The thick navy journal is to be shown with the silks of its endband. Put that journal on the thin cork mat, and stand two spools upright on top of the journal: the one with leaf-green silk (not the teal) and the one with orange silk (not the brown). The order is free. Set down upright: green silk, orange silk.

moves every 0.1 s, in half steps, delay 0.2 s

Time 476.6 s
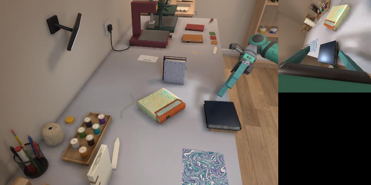C538 R590637425437550441509581558128e677605381

hold
R484498494504500500460
R462496490508502498460
R436496482512502497460
R417494476516502497460
R404492471518502496469
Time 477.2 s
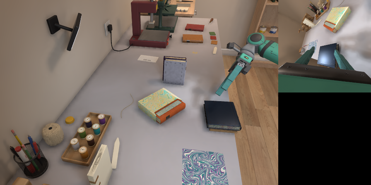C538 R584637424437553443511578561077e677606380

R401490470519504498500
R401492470517504498500
R402492472516504497500
R400492473518504496500
R401492470519504498500
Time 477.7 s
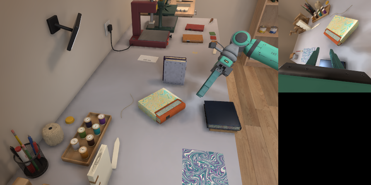C538 R558635416438564454515567573045e672606382

R401494470517504498500e451496515
R402494472517504498500
R401494470517502498500
R401496470516502497500
R401496470516504497500
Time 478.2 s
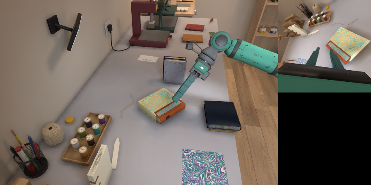C538 R530633408439573468519553583045e659603387

R401496470517504498500
R401498470517504498500
R401498470519504498500
R402500472519502498500e413476504
R402502472518502496500e410478497
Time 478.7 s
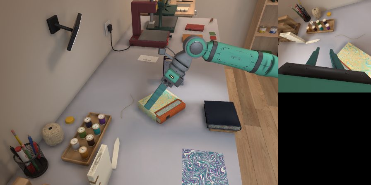C538 R500632398442579483523537590045e635594392

R402502472518504496500
R402502472519504498500
R401504474521504497500
R401508474522504496500
R403508474522504496500
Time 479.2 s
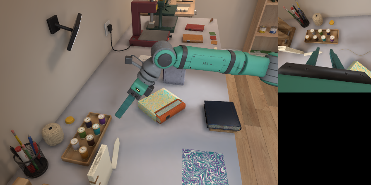C538 R475633391444583496526522594045e614588391

R406510475521504497500
R413516482519504498500
R428522488515504499500
R450526498509502500500
R470528503504500500500
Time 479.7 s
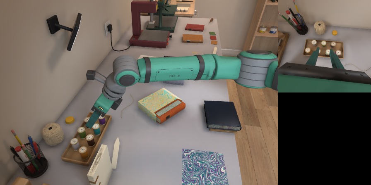C538 R450636385448584513529503596045e586580381

R488518503
hold
R501500502
R500500500
R497502499
R490514503
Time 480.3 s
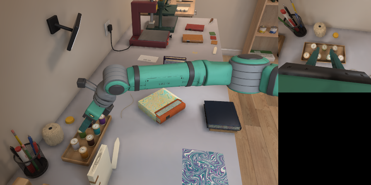C538 R444641385448584516530500595045e578581376

R484530508
R478542510
R476544510
R478538509
R481528507
